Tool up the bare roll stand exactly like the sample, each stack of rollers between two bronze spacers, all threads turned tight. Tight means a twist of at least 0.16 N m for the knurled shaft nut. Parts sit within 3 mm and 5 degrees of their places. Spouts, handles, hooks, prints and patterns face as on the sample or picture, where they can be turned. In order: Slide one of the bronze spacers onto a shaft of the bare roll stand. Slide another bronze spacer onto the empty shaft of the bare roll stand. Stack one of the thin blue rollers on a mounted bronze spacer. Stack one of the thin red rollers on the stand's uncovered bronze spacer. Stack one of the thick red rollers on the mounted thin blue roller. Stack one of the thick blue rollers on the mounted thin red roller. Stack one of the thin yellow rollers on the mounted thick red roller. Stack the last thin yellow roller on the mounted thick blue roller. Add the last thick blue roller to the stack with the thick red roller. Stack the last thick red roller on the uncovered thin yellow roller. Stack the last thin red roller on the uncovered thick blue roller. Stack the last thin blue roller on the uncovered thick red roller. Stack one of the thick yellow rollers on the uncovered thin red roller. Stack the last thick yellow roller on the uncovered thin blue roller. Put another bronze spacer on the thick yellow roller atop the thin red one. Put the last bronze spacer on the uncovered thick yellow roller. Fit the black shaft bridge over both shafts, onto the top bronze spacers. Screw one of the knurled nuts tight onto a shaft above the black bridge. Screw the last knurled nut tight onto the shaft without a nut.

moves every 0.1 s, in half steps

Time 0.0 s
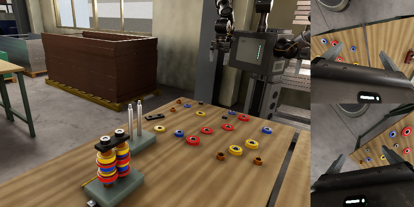C522 R599565590500600500549500413110e609469654 L680561496500600500548500413110e735477524

hold
R500494500 L500494500
R500482500e500482500 L500482500e500482500
R500464500e500464500 L500464500e500464500
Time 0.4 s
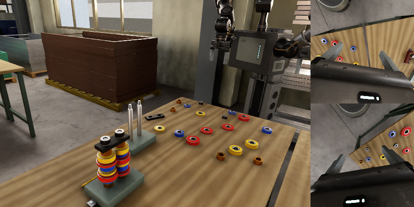C522 R598563590500600500549500413110e609468654 L680559496500600500548500413110e735476524

R500448503e501450502 L500448503e501450502
R500444503e502448503 L500444503e500448503
R501444502e502450503 L501444502e500450503
R500450500e500452500 L500448500e500452503
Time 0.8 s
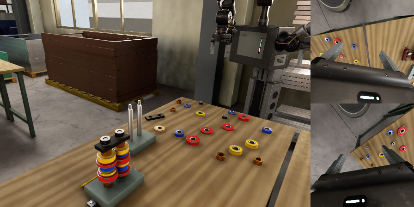C522 R599552591500600500549500413110e610459654 L680548496500600500548500413110e735466525

R500456500e499456498 L500456500e500454500
R500468500e497460495 L499468498e500460493
R500484500 L500484500
hold
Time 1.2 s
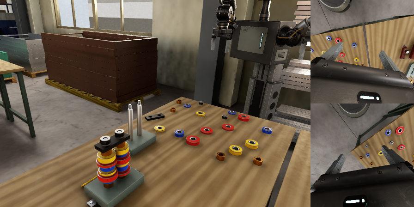C522 R599547590500600500549500413110e609451654 L680543496500600500548500413110e735459524

hold
hold
hold
hold
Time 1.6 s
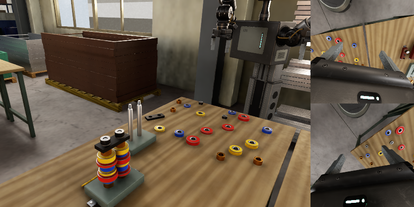C522 R599547590500600500549500413110e609451654 L680543496500600500548500413110e735459524

B500500498
B501500493
B502500485
B503500477
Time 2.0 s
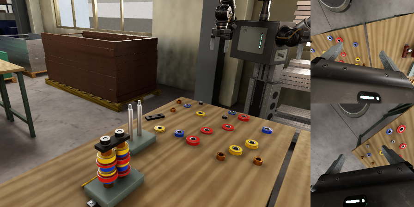C522 R597547593500600500546500411110e609451655 L675543496500600500546500411110e732459523

B503500470
R497500502 L496498501 B504500463
R498500504 L497498503 B505500456
B506500450
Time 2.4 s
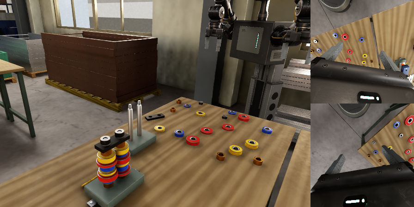C522 R588547604500600500536500407110e608451663 L655543498500600500536500407110e717459519

L497500503 B507500444
B507500438
B508499433
B508499429
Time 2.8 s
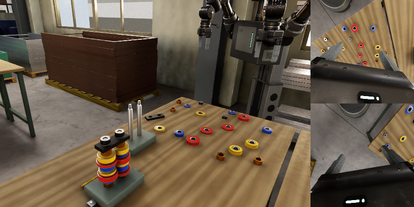C522 R578547623500600500518500402110e608451677 L624543507500600500518500402110e690459516

L499498502 B509499425
B509499421
B510499419
B510499417
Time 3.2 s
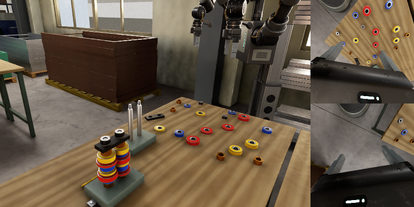C522 R570547649500600500494500400110e612451695 L588543526500600500494500400110e655459519

R501500503 B510499414
B510499414
B510499413
R501498502 B510499414
